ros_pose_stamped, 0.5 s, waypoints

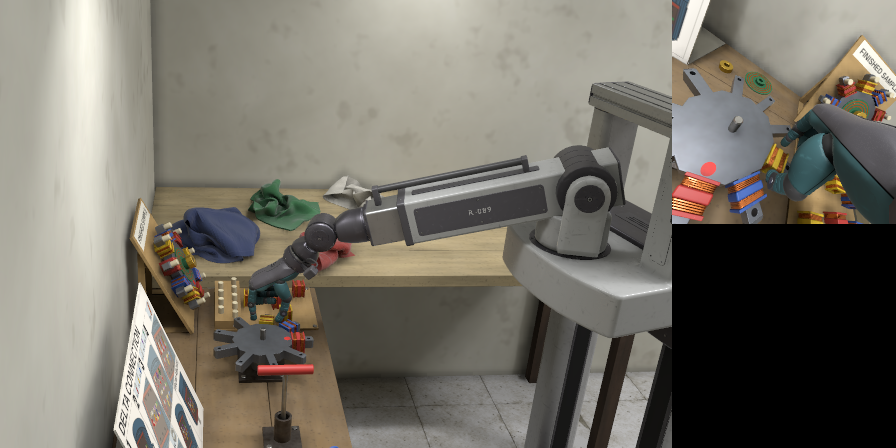R 592 -284 82, -1 1 -100, 90 -44 -1, 19, tips 15 20 122, 15 74 123, 6 35 83, -8 30 73, -18 31 65. Base. Camera 1131 1182 986, -39 -83 -40, -91 40 7
pose: {position: {x: 0.5916, y: -0.2840, z: 0.0815}, orientation: {x: -0.848, y: -0.530, z: 0.000, w: 0.005}}
gripper: {position: 0.0191}
thumb: {thumb_x: 0.0152, thumb_y: 0.0203, thumb_z: 0.1221}
index: {index_x: 0.0152, index_y: 0.0741, index_z: 0.1229}
middle: {middle_x: 0.0062, middle_y: 0.0347, middle_z: 0.0826}
ring: {ring_x: -0.0081, ring_y: 0.0296, ring_z: 0.0728}
little: {little_x: -0.0182, little_y: 0.0312, little_z: 0.0654}
base: {forward: 0.0000, left: 0.0000, turn_left: 0.000}

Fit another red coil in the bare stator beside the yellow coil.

pose: {position: {x: 0.5251, y: -0.3708, z: 0.0897}, orientation: {x: -0.961, y: -0.277, z: -0.001, w: 0.003}}
gripper: {position: 0.0180}
thumb: {thumb_x: 0.0151, thumb_y: 0.0213, thumb_z: 0.1221}
index: {index_x: 0.0151, index_y: 0.0738, index_z: 0.1228}
middle: {middle_x: 0.0063, middle_y: 0.0365, middle_z: 0.0865}
ring: {ring_x: -0.0086, ring_y: 0.0311, ring_z: 0.0771}
little: {little_x: -0.0181, little_y: 0.0323, little_z: 0.0702}
base: {forward: -0.0001, left: 0.0001, turn_left: 0.000}
